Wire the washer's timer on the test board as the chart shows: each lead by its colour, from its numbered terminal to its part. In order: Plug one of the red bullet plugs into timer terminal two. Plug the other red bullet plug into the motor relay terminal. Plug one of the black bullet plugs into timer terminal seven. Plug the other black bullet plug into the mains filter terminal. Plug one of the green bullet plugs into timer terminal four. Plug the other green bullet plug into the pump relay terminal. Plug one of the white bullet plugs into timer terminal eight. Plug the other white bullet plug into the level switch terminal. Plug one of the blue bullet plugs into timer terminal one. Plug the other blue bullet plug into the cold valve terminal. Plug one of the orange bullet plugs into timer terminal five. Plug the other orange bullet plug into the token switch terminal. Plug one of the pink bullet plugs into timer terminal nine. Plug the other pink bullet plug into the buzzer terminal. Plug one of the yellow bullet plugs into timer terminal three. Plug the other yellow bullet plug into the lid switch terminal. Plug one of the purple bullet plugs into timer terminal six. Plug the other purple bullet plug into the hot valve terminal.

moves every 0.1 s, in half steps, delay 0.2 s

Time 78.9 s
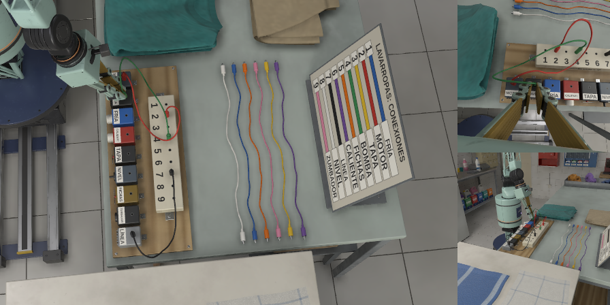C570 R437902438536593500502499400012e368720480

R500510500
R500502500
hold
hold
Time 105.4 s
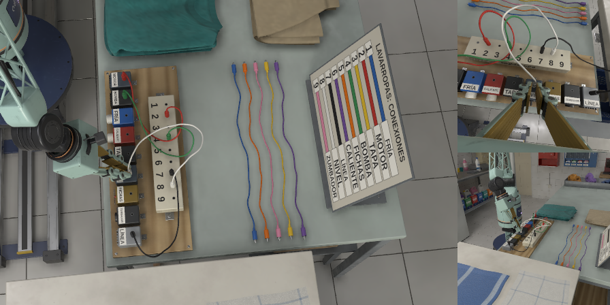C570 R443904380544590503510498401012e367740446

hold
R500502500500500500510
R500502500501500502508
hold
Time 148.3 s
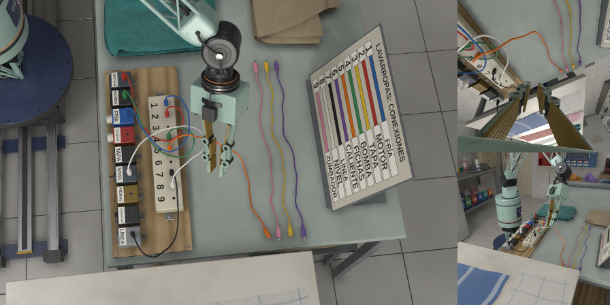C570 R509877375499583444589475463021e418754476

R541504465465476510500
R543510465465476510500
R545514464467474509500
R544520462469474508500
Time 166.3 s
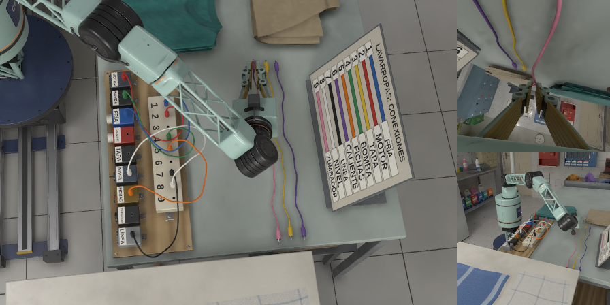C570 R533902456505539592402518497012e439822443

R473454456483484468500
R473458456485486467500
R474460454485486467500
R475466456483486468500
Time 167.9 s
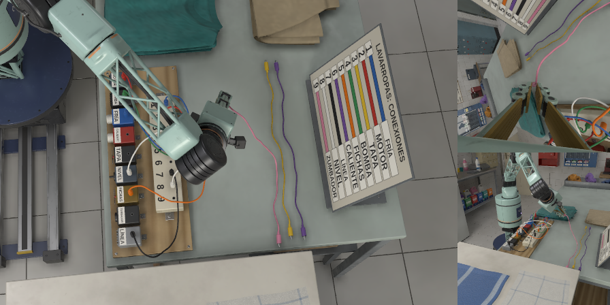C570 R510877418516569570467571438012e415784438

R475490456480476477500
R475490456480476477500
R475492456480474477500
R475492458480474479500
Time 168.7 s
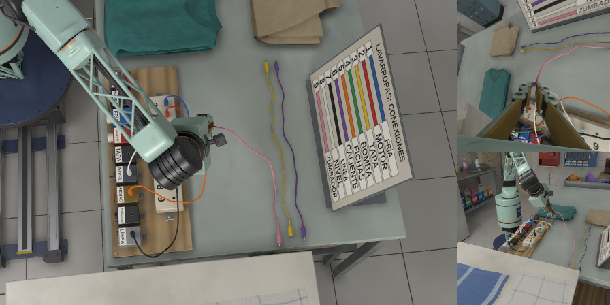C570 R499874401519580557514556418012e406776437

R474492454479472482500
R473490452480472484500
R473492450478472484500
R470492449478470486500
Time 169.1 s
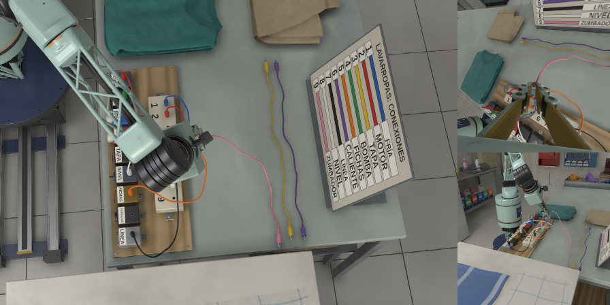C570 R494872391519585549538540417012e402772436

R470494447478470486500
R468498443478470486500
R467500439479470488500
R464504436479470488500
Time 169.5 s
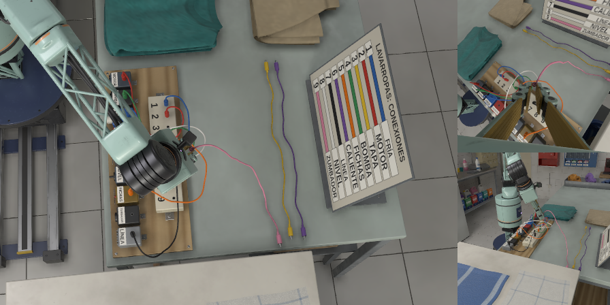C570 R487870379520590540562520424012e397769434

R465512434480470490500
R466520437482474491500
R472524448485480494500
R484516472491488497500
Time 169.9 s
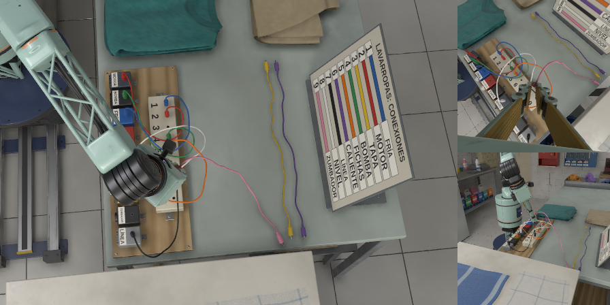C570 R479872365520593532578504438012e393769431

R495506491
hold
hold
hold
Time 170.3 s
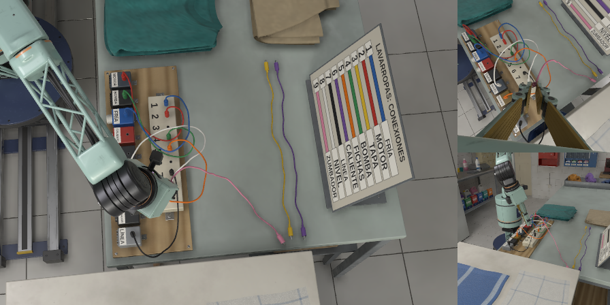C570 R476874360520594528583500444012e392770430

hold
hold
hold
hold
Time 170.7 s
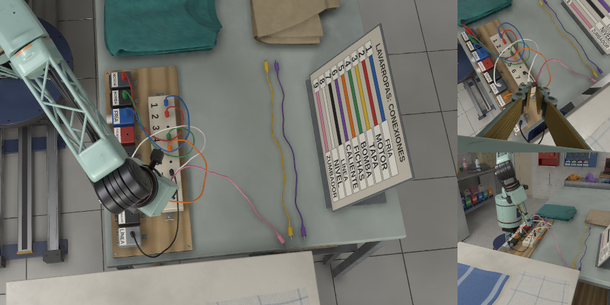C570 R476874360519594528583500444012e392770430

R490526508
R480552515
R477566518
R476560516
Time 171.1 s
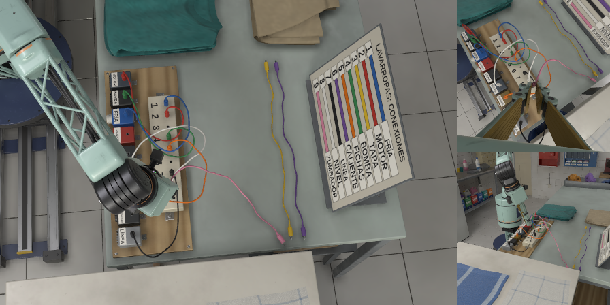C570 R475878361519594528583500444012e391769430

R485550511
R495540504499500503500
R500534500
R502534499
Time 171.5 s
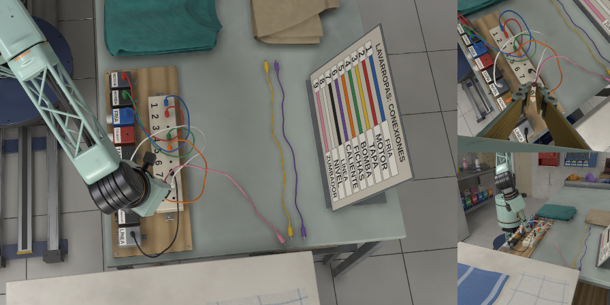C570 R471890364520594528583499444012e390769430

R507528496
R513520489
R516516486
R516516486
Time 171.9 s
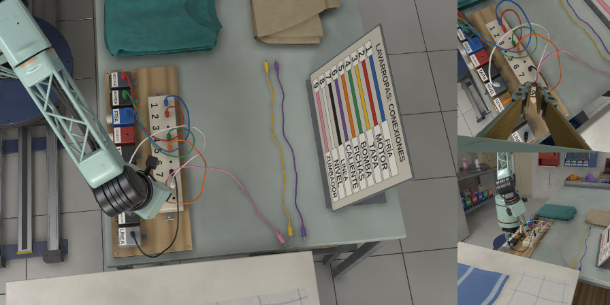C570 R472896364519594528583500444012e392771428

R516518486
R515516489
R510510492
R503508497
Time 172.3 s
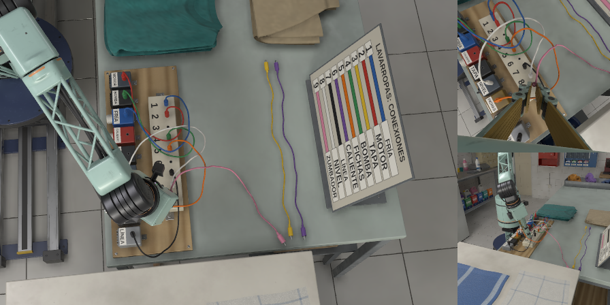C570 R475900360518594528583501444012e395778425

R500508500
R500512500
R500514500
R500518500
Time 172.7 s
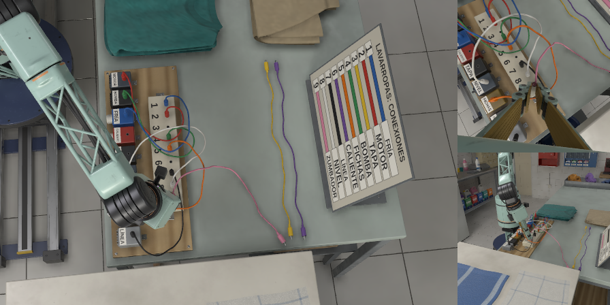C570 R476901360519594528583500444012e395779425

R500522500
R500524500
R500518500498500501500
hold
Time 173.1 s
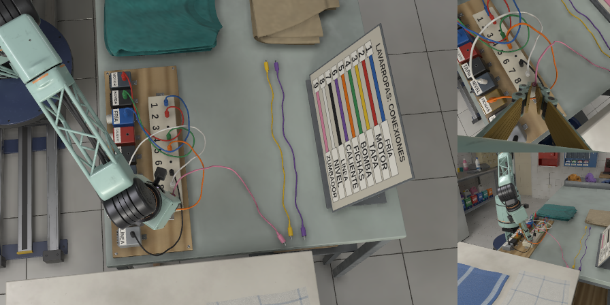C570 R476903360519594528583500444012e396780424

R500510500
R500504500
R500502500
hold
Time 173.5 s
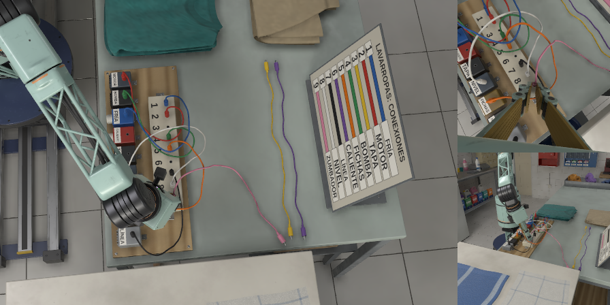C570 R476903360520594528583500444012e396780425

hold
R499502498500500500510
R499502498500500500508
hold
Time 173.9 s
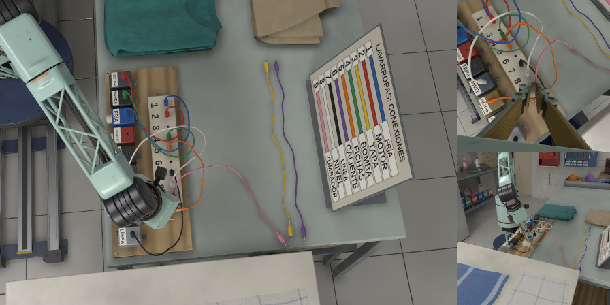C570 R476903360520594528583499444012e396779425

hold
R501494502
R503468509
R503438516499500503500
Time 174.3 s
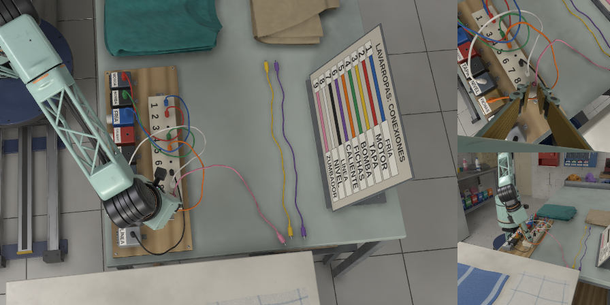C570 R476903360519594528583500444020e395779425

R493418523492498509500
R484422527484496516500
R491434522475494521500
R508452510470492523500
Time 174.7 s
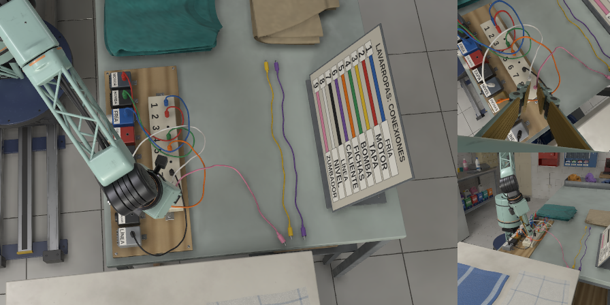C570 R476891363516596525583500444020e395772429

R529476499468492523500
R546488491465490522500
R554496486463490521500
R555498488462490519500
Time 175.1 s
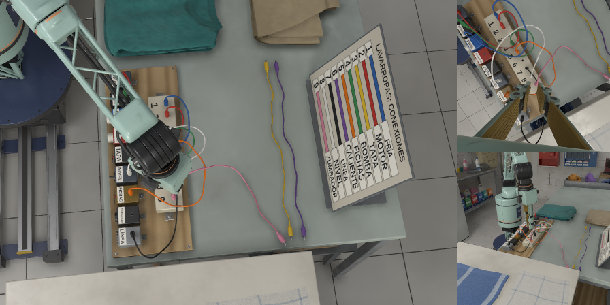C570 R480882364500600502586501449020e402763445

R553496489461490517500
R553498489461490515500
R551500489460488513500
R551500489460486513500
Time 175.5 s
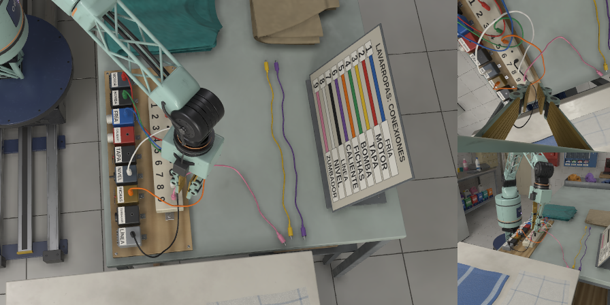C570 R489881362489597480589500454020e411765452

R552500491460486513500
R552502491460486511500
R549502490459484510500
R549502490461480509500
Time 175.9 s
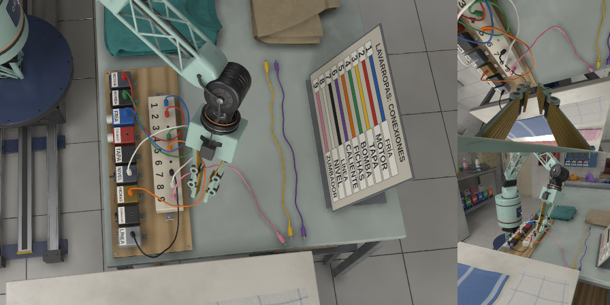C570 R501881360483586452593498464020e423768463

R552504491463478508500
R551504489462478506500
R551504489464476506500
R552504487465474503500
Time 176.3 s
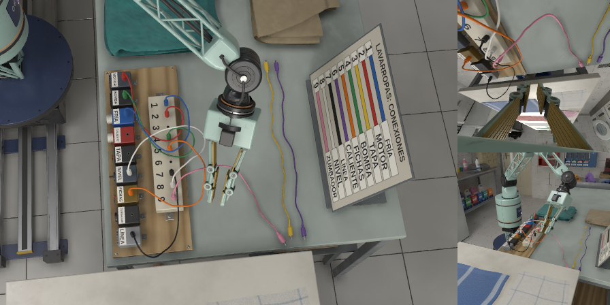C570 R510881357486572432597496476020e428770469

R554504486467470503500
R554506484469468502500
R556512484473466501500
R557518481477464499500
